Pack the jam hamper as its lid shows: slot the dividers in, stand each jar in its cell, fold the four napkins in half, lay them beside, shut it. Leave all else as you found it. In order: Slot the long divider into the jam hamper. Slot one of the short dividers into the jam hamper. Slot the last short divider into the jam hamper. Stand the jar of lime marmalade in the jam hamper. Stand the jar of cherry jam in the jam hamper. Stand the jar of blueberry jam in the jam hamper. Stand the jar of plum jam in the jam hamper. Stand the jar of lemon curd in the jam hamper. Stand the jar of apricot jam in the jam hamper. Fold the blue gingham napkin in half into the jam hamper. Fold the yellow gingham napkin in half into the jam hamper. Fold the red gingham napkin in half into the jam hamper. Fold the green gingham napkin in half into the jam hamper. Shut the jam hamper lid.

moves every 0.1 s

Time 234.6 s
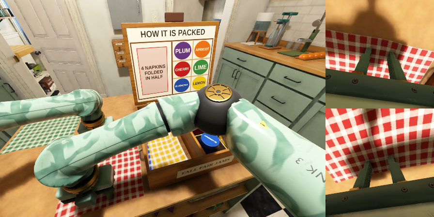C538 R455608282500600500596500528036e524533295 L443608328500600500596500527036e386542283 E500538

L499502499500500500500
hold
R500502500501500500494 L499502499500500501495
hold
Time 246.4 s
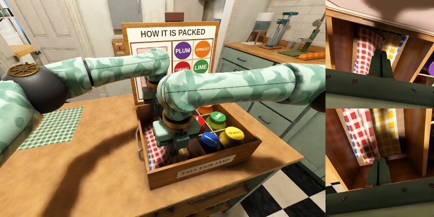C538 R509586305500600500596500528002e581526300 L497586350500600500596500527002e441529304 E500538

R510509502 L509509502
R509509502 L508510501
R508509502 L508509502
R508509502 L508509502
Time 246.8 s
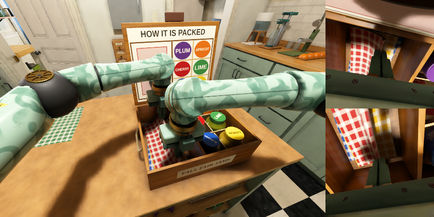C538 R513590306500600500596500528002e585529300 L501590351500600500596500527002e445532304 E500538

R508510502 L508510502
R508510501 L508510502
R507510501 L507510502
R507510501 L506509501
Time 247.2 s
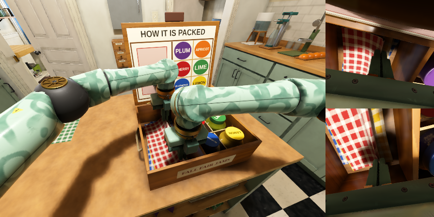C538 R516595307500600500596500528002e588533299 L504595352500600500596500527002e450535304 E500538

R506509501 L506508501
R505506501 L505506501
R503504501 L504505500
R501502500
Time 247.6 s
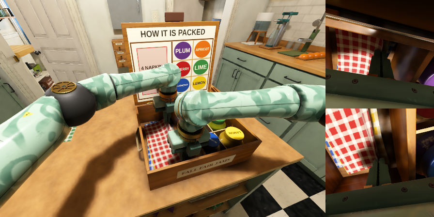C538 R518598307500600500596500528002e590535298 L506598352500600500596500527002e452537303 E500538

hold
hold
hold
L500500500
R500500500501500500522 L500500500500500500522
